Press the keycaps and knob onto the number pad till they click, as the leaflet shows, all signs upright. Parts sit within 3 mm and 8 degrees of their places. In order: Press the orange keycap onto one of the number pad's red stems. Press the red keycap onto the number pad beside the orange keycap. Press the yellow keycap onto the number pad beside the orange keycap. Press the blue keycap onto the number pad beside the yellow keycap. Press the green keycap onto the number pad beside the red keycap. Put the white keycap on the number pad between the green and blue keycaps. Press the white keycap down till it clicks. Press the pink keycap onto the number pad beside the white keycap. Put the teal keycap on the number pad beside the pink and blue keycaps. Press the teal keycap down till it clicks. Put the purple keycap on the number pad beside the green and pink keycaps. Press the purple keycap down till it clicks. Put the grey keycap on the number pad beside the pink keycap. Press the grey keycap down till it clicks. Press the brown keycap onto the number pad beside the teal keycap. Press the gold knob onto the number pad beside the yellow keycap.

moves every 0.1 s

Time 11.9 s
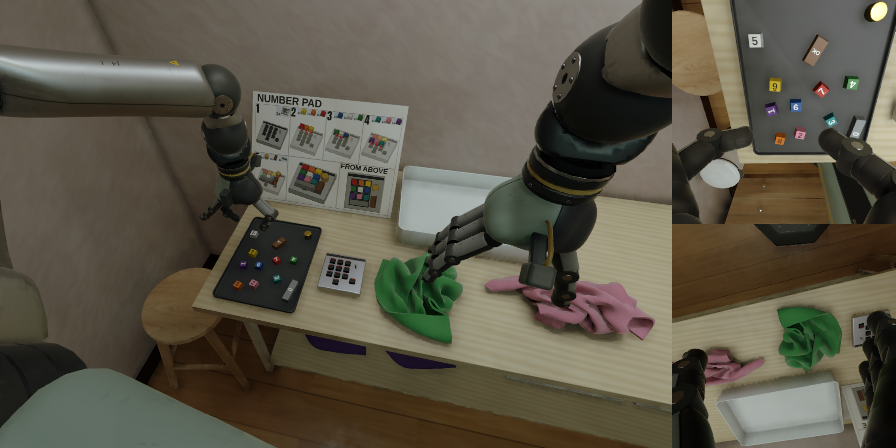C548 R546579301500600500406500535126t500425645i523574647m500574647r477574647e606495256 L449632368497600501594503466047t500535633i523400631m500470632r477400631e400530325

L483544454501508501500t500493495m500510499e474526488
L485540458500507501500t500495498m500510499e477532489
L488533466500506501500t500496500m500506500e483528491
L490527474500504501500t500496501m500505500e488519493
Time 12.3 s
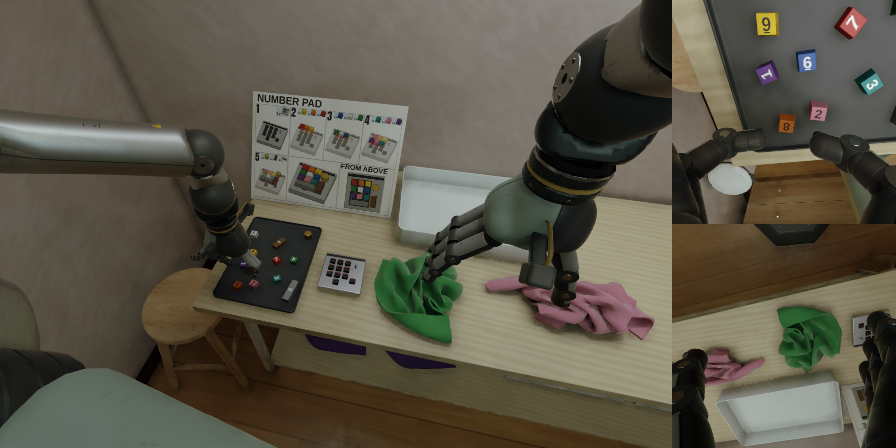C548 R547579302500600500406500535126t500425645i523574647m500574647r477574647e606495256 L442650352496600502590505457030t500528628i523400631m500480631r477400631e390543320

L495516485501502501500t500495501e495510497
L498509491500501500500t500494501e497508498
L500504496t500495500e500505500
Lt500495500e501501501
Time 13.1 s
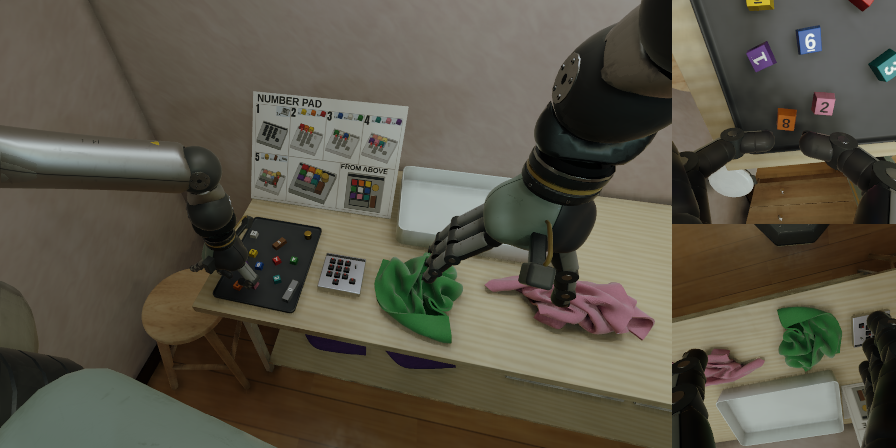C548 R547579302500600500406500535126t500425645i523574647m500574647r477574647e606495256 L441654349496600502590505456018t500521629i523400632m500485630r477400632e388546318

L499506499i500496496m500497501r500496496
L499509499
L500509499t500499500e503508503
L501507499e502509502
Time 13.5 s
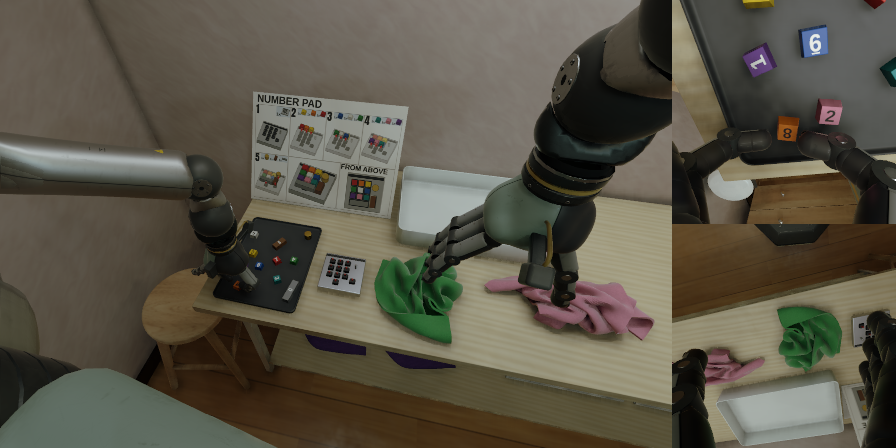C548 R547580302500600500406500535126t500425645i523574647m500574647r477574647e606495256 L441658349495600502590505456019t500520629i523400632m500483630r477400632e388549319

L501505499e502507502
Le501504501
hold
hold
Lt500498500i500497497m500501500r500497497
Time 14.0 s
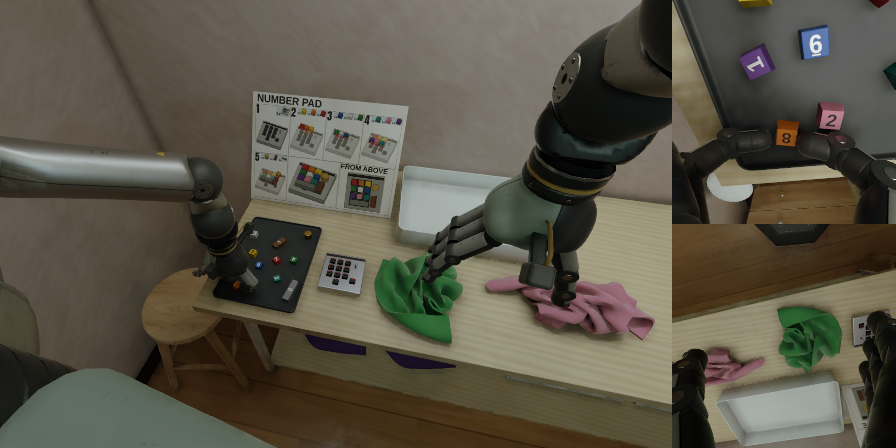C548 R547579302500600500406500535126t500425645i523574647m500574647r477574647e606495256 L441659349495600502590505456019t500519629i523400632m500483630r477400632e388550319

Lt500495500m500504500
hold
Lt500496500i500497497m500504500r500497497
Lt500497500m500504500
Lt500501500m500501500
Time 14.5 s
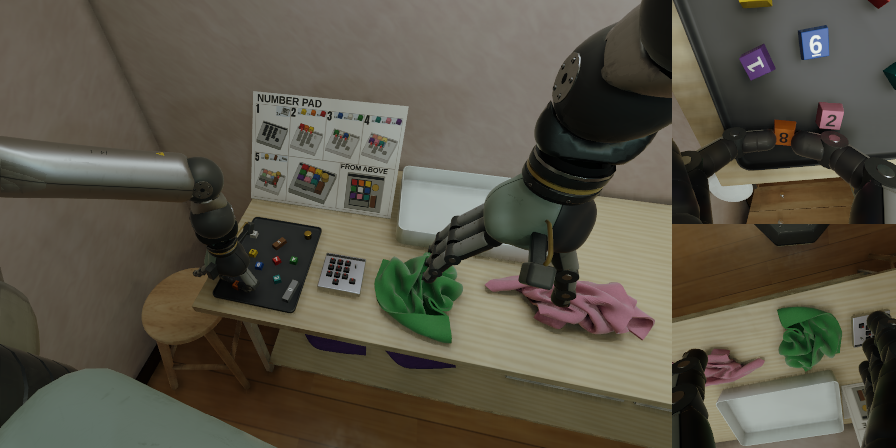C548 R547579302500600500406500535126t500425645i523574647m500574647r477574647e606495256 L441659349496600502590505456010t500515629i523401632m500487631r477401632e388550319

L500499498500499501500t500500499i500498498m500503499r500498498
Lt500499498i500501501m500505497r500501501
Lt500498498i500504503r500504503
Lt500497498i500504503r500504503
Li500504503r500504503
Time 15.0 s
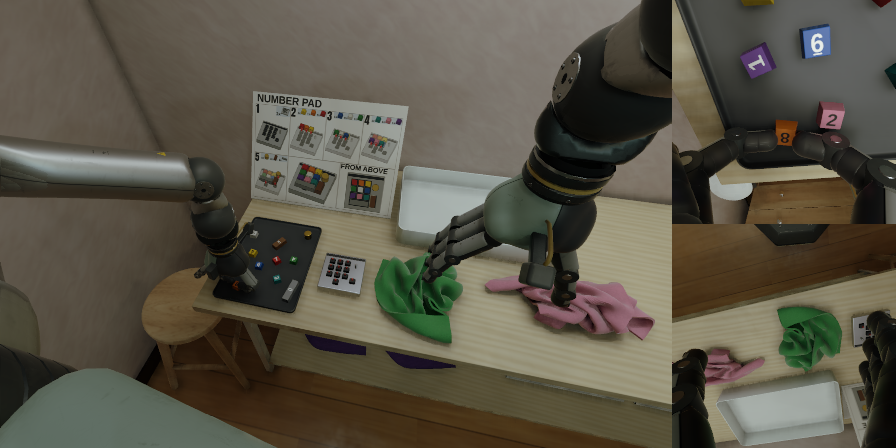C548 R546579302500600500406500535126t500425645i523574647m500574647r477574647e606495256 L441659349495600502590506456010t500515628i523405636m500488630r477405636e388550319

Li500505504r500505504
Li500505503r500505504
Lt500497499i500503502r500503502
L501495499r500500499
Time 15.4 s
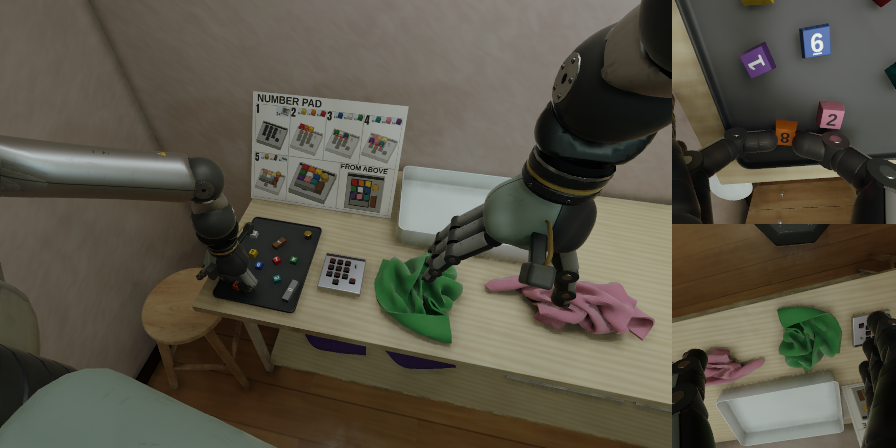C548 R546579302500600500406500535126t500425645i523574647m500574647r477574647e606495256 L441659349495600502590506456010t500515629i523410639m500488630r477410640e388550319

L501491500501499500500i500503502r500499499
L502489500501497500500i500503502r500502501
L504489499500494500500i500502501r500506503
L507489500500490500500
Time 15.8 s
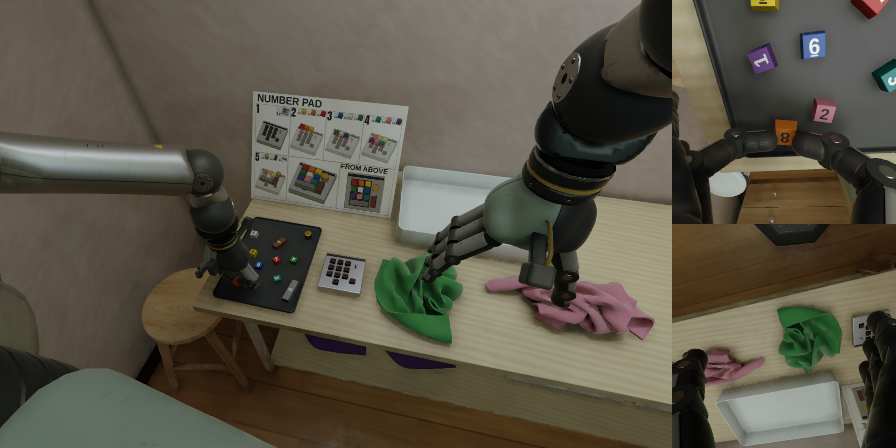C548 R547579302500600500406500535126t500425645i523574647m500574647r477574647e606495256 L442655349495600502593506463010t500515629i523413641m500488630r477414641e388549319

L509488501500487500500
L512489502500482500500i500502501r500503502
L515489503500477500500
L518490504500472500500
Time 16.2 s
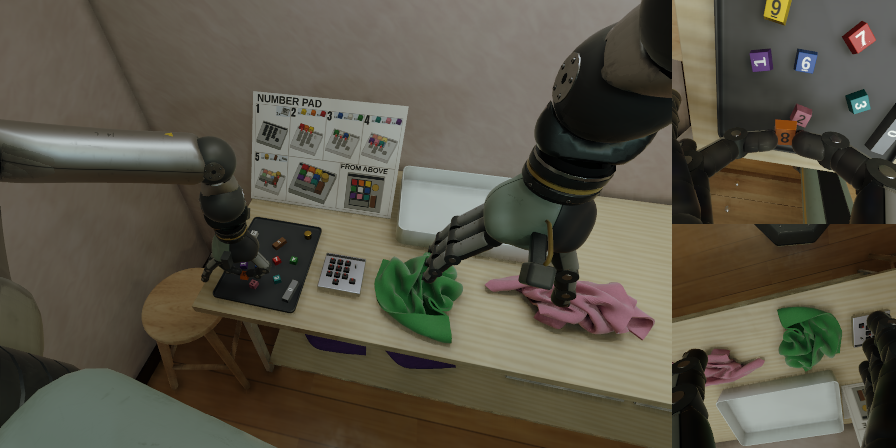C548 R547579302500600500406500535126t500425645i523574647m500574647r477574647e606495256 L448650350495600501600505493010t500515629i523414641m500488630r477417643e391548321

L521491504500468500500i500502501
L524491504500463500500e522495515
L526491505500459500500
L528493506500456500500t500496498i500502501e525494515
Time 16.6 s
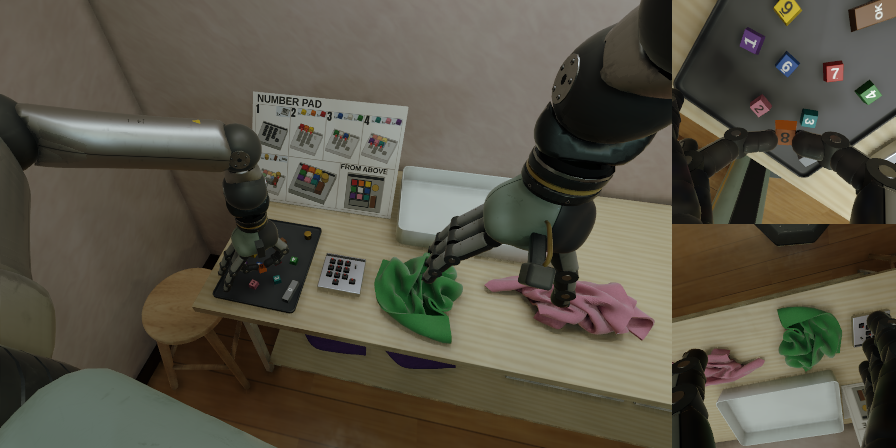C548 R546580302500600500406500535126t500425645i523574647m500574647r477574647e605495256 L458647353496600497587505549010t500515629i523416642m500488630r477418643e399546327

L530494506500453500500e528494515
L531494507500452500500e525498513
L531495506500450500500e527496512
L531497506500449500500e526497511
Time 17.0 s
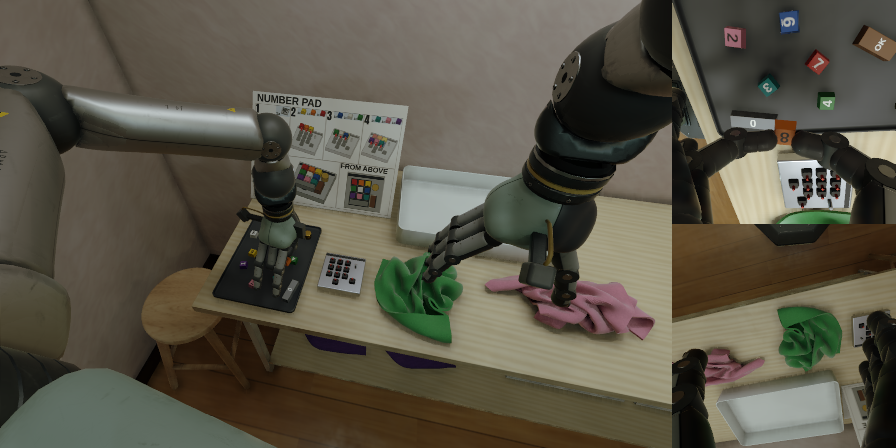C548 R546579301500600500406500535126t500425645i523574647m500574647r477574647e605495256 L472645356499600495530505595010t500515629i523417643m500487630r477418643e410544333

L531497506501450500500e522503509
L532498506501449500500e522508509
L530499506500451500500e523503508
L528500506500455500500e524498507
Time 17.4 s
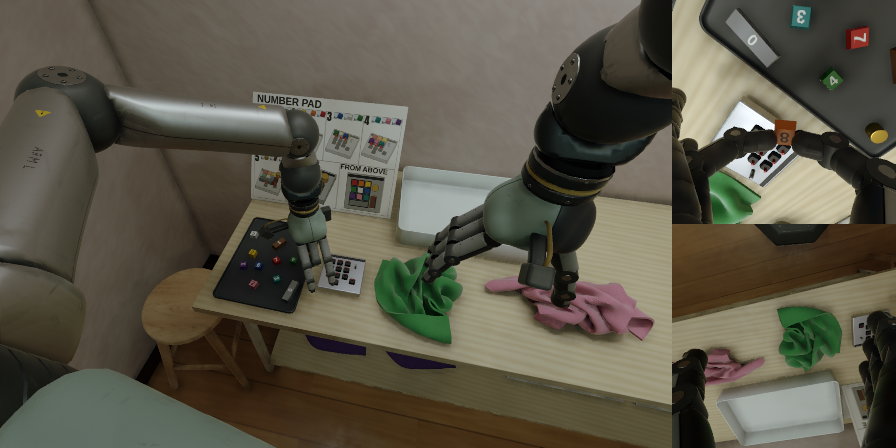C548 R546579301500600500406500535126t500425645i523574647m500574647r477574647e605495256 L485645359502600495457505590010t500515629i523417643m500487630r477418643e420545336

L526501505500458500500e521504506
L525501504501461500500e520509505
L522503503501465500500e516510505
L518503503500469499500e514508503
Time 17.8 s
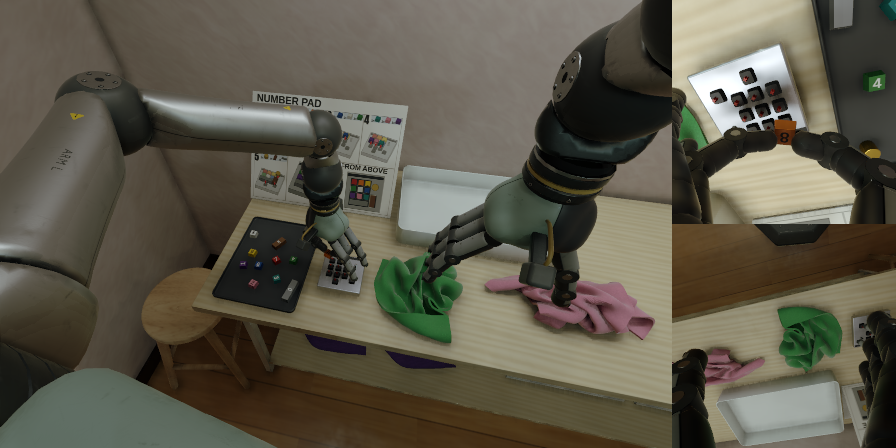C548 R546580301500600500406500535126t500425645i523574647m500574647r477574647e605496256 L496646362505600498415505552010t500515629i523417643m500487630r477418643e428548339

Re500500501 L515503503500475499500
L512504502500481500500
L510504501500484500500
L507503501501489500500
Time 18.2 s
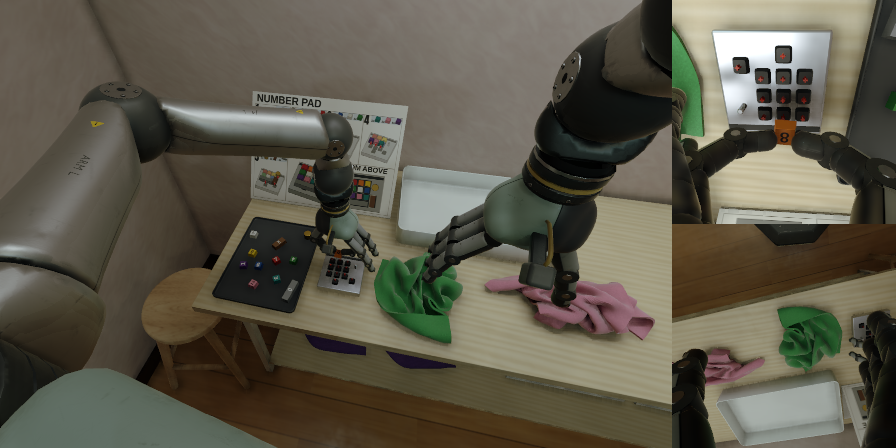C548 R546579301500600500406500535126t500425645i523574647m500574647r477574647e605495256 L501648363506600499404506526010t500515629i523417643m500487630r477418643e432551339

L504504500501493500500
L503503499500496500500
L501504499
hold
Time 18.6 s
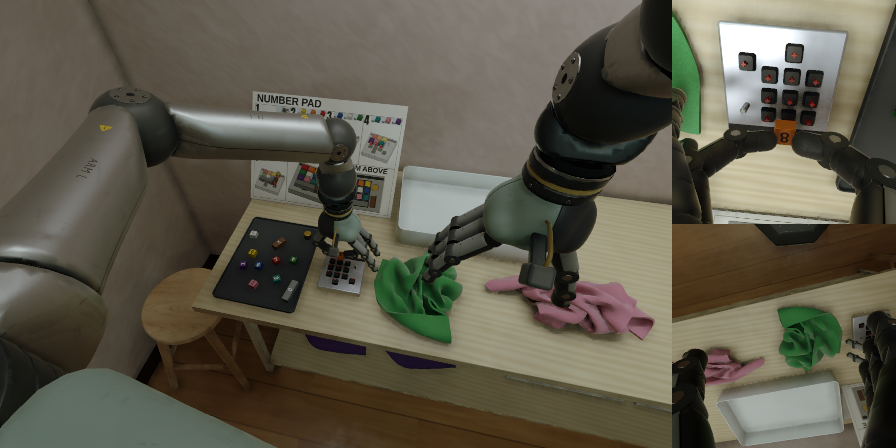C548 R546579301500600500406500535126t500425645i523574647m500574647r477574647e605495256 L502650363505600499402505521010t500515629i523417643m500487630r477418643e434553340

hold
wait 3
L499499499
hold
hold
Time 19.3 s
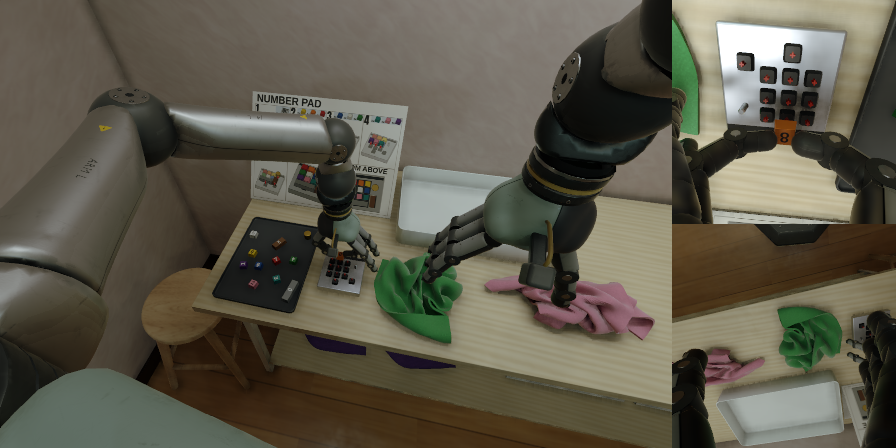C548 R546579301500600500406500535126t500425645i523574647m500574647r477574647e605495256 L502650363505600499402505521010t500515629i523417643m500487630r477418643e434553340

hold
L500501499
L500503499
L499504499
L499504499
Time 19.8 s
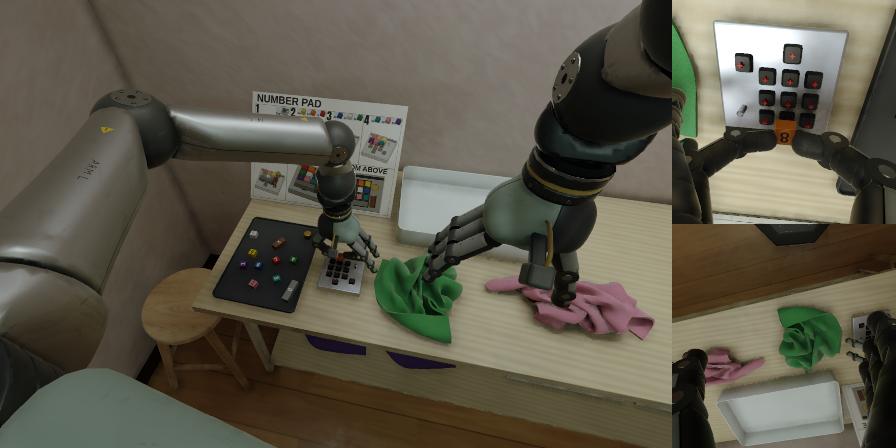C548 R546579301500600500406500535126t500425645i523574647m500574647r477574647e605495256 L502651363505600499402505521010t500515629i523417643m500487630r477418643e434553340

L499504500
L500504499
L500503499
L500502499
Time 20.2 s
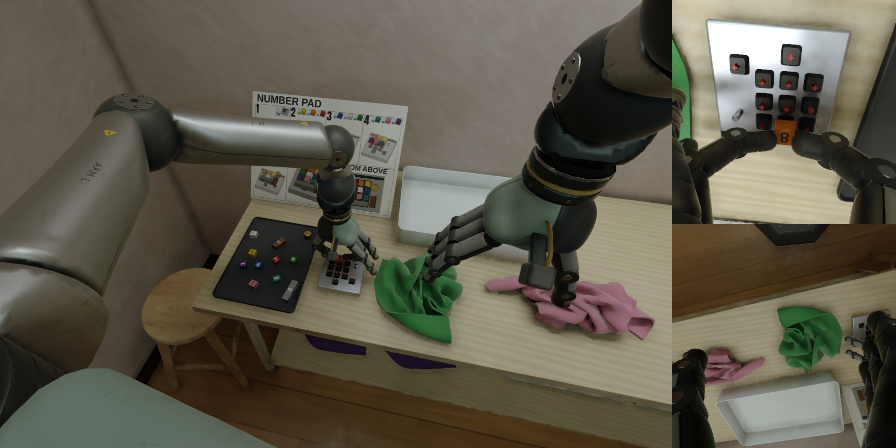C548 R546579301500600500406500535126t500425645i523574647m500574647r477574647e605495256 L501653363505600499402505521010t500515629i523417643m500487630r477418643e434554340

L500503499
L500504499
L500505499
L500505500
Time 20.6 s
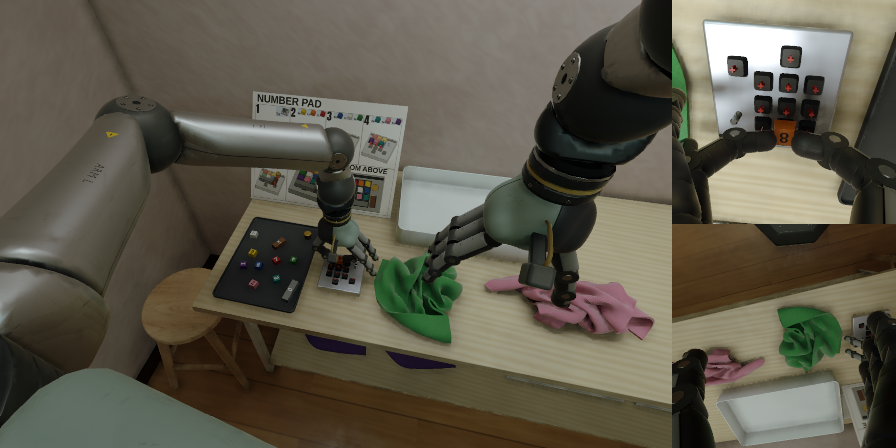C548 R546579302500600500406500535126t500425645i523574647m500574647r477574647e605495256 L501654364505600499402505521010t500515628i523417643m500487629r477418643e434555340

L500499499
hold
hold
hold
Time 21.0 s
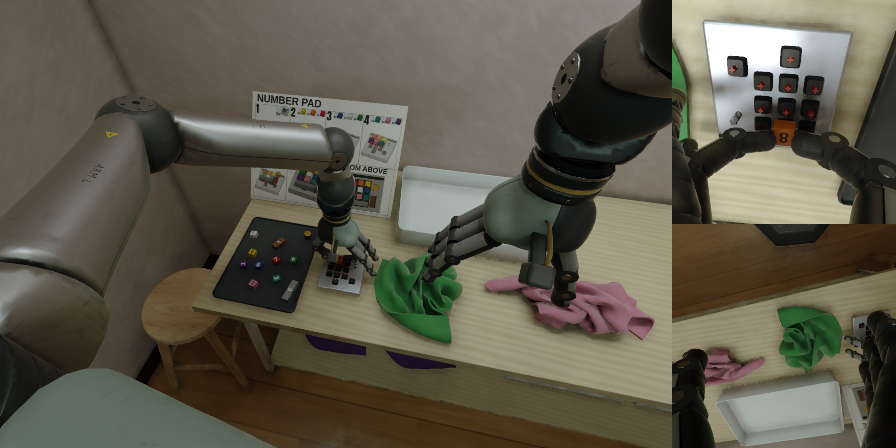C548 R546579302500600500406500535126t500425645i523574647m500574647r477574647e605495256 L501654363505600499402505521010t500515628i523417643m500487630r477418643e434555340

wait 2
L500500500t500498499m500504499
Lt500499500m500501500
L501499500t500501500m500499500
hold
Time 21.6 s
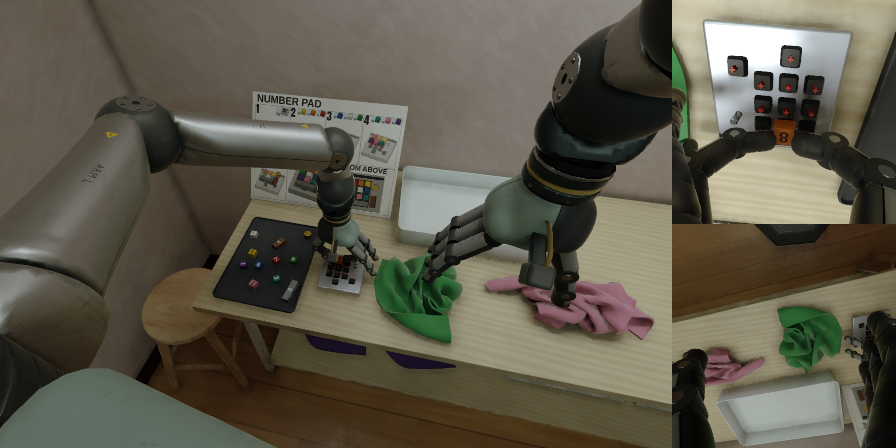C548 R546579302500600500406500535126t500425645i523574647m500574647r477574647e605495256 L501654364505600499402505521010t500515628i523417643m500487630r477418643e434555340

Lt500502500m500498500
hold
Lt500503500m500498500
Li500496498r500496498
Li500489493m500498500r500488493
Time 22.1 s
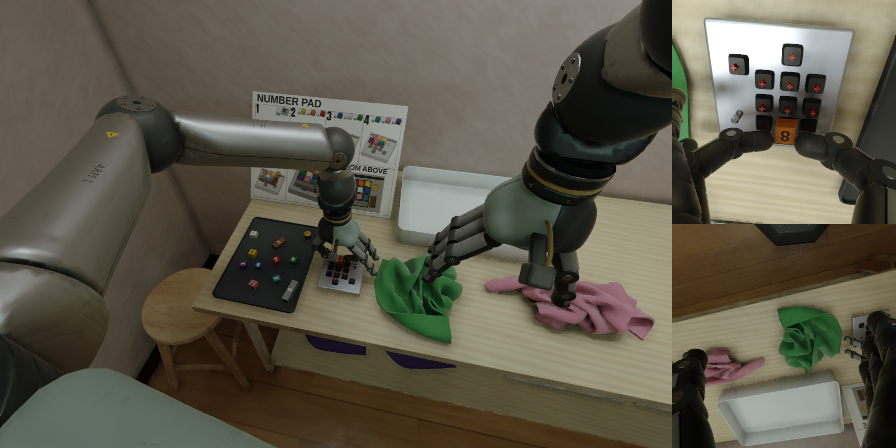C548 R546579301500600500406500535126t500425645i523574647m500574647r477574647e605495256 L502654364505600499402505521016t500518628i523416643m500484630r477417643e434555340

Li500487491m500499501r500487491
Li500487491r500489492
Lt500501501i500490493r500491492
L499497499500501500500i500494495r500493494
